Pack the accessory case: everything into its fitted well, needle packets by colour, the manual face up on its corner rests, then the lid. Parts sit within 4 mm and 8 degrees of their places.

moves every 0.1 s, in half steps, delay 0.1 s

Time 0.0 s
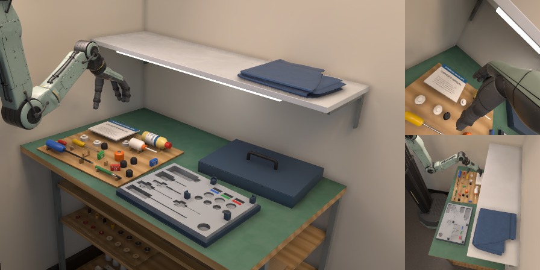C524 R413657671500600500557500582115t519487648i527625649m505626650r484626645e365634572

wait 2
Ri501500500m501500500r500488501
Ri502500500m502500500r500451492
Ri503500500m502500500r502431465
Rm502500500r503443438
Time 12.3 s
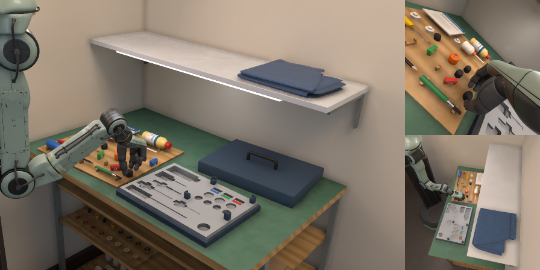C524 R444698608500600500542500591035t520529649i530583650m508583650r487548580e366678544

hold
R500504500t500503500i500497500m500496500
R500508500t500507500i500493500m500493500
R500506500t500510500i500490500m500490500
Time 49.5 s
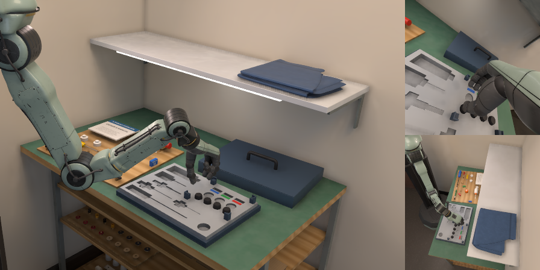C524 R505683579502600500574499568042t519525649i530587650m508586650r486549580e410672551

R430500583
R430500583
R430500583
R430500583
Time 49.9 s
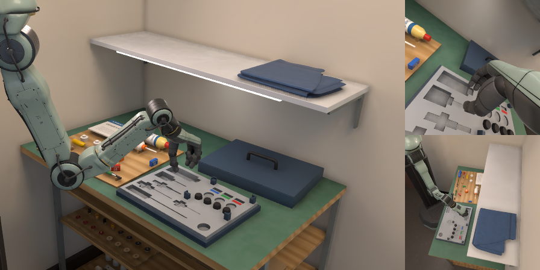C524 R491684596501600499573499568042t519525649i530587650m508587650r486549580e402675555

R432500585
R432500582
R432500582
R430502583
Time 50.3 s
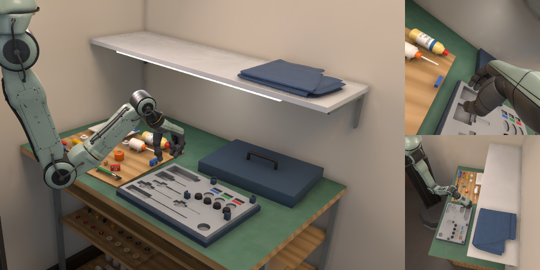C524 R476683614501600499573500568042t519525649i530587650m508587650r486549580e394676558

R430500583
R430498583
R432500585
R432500585
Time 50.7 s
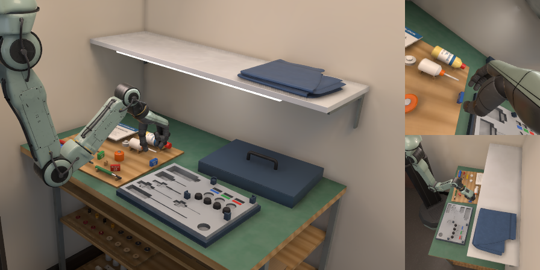C524 R460684633501600499573500568042t519525649i530587650m508587650r486549580e389677562

R430500583
R430500583501500503500
R432500582
R432500582
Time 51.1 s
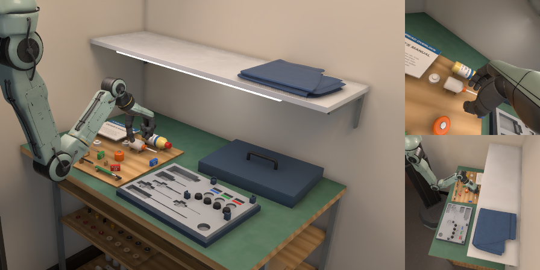C524 R445684651501600499574500568042t519525649i530587650m508587650r486549580e388676569

R434500578502498501500
R449508560
R470518535
R487516516
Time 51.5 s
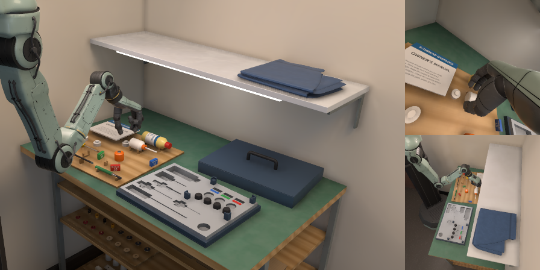C524 R431684668500600499573500568042t519525649i530587650m508587650r486549580e386674577

hold
R500502500
hold
hold
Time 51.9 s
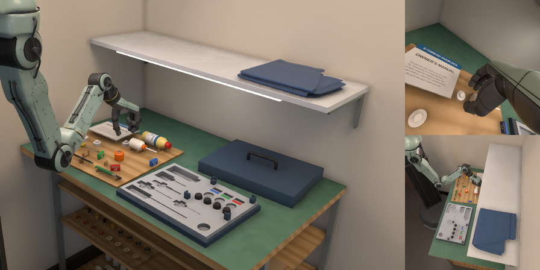C524 R430687670500600500573500568042t519525649i530587650m508587650r486549580e385674577

R501514510
R501530520502500501500
R499540516
R498544506
